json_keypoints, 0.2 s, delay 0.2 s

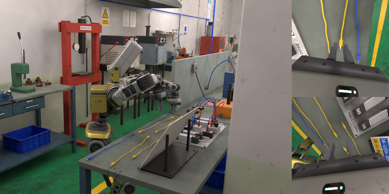R 331 -159 172, 15 3 -99, 60 -80 7, 38. L 505 196 45, -7 -13 -99, -57 82 -6, 20. Base. Camera 10 -1972 672, 12 97 -22, 99 -12 4
{"right": {"points": [312.4, -162.5, 290.9, 313.4, -136.1, 170.4, 348.0, -182.1, 174.4]}, "left": {"points": [514.0, 211.1, 163.2, 493.7, 212.4, 43.3, 516.7, 179.5, 45.8]}, "base": [0.0, 0.0, 0.000]}

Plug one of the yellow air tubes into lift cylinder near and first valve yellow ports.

{"right": {"points": [297.0, -137.0, 262.3, 268.4, -134.9, 142.3, 306.6, -177.9, 146.3]}, "left": {"points": [498.0, 195.8, 187.9, 487.8, 218.8, 67.0, 522.6, 172.3, 69.2]}}
